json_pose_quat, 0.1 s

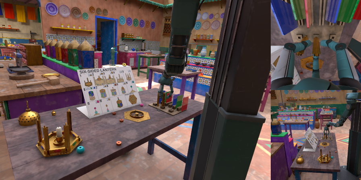R 89 -526 101, 0 0 -100, -35 94 0, 32, tips 0 -24 152, 21 12 152, -21 12 153. Base. Camera 149 593 466, 13 -95 -29, -99 -15 6
{"arm": {"position": [0.089, -0.526, 0.101], "rotation": [0.001, 0.178, -0.984, -0.001], "gripper": 0.032, "thumb": [0.000, -0.024, 0.152], "index": [0.021, 0.012, 0.152], "middle": [-0.021, 0.012, 0.153]}, "base": [0.000, 0.000, 0.000]}

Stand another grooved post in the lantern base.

{"arm": {"position": [0.089, -0.526, 0.102], "gripper": 0.023, "thumb": [0.000, -0.019, 0.152], "index": [0.017, 0.010, 0.152], "middle": [-0.016, 0.009, 0.153]}}
